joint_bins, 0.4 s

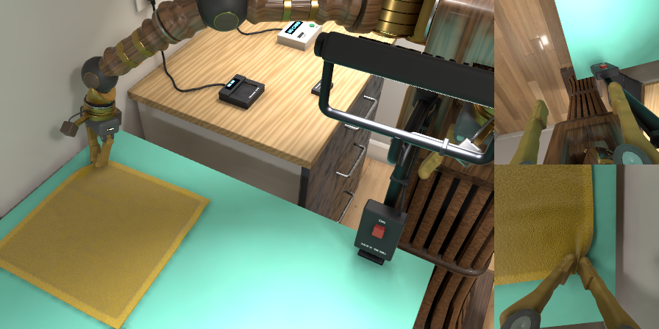R joints 107 48 -29 50 37 -44 -59, 415 -730 17, 26 -7 -96, -29 -96 0, 5. L joints 123 12 82 101 121 84 -95, 365 -16 284, 0 0 -100, 0 -100 0, 100. Torso joints 323. Camera 894 -59 774, -60 -35 -72, -50 87 -1

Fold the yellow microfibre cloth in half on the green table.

130 128 128 131 128 131 126 0 128 128 128 128 128 128 128 255 128
